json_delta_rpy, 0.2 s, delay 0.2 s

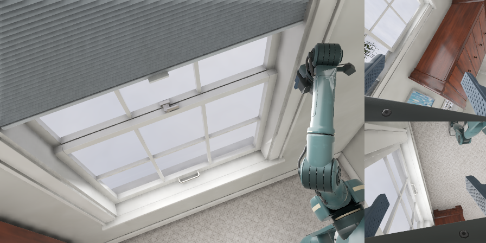R 56 -493 1436, 0 0 -100, 0 100 0, 110. L 371 251 1443, 47 -68 -56, 65 70 -30, 110. Camera 505 -84 2299, -6 -49 -87, -94 33 -12

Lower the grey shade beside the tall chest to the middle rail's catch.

{"right": {"position": {"x": 22.7, "y": -3.0, "z": 8.0}, "rotation": {"roll": -4.3, "pitch": -0.4, "yaw": 0.5}, "grip": 0.60}}
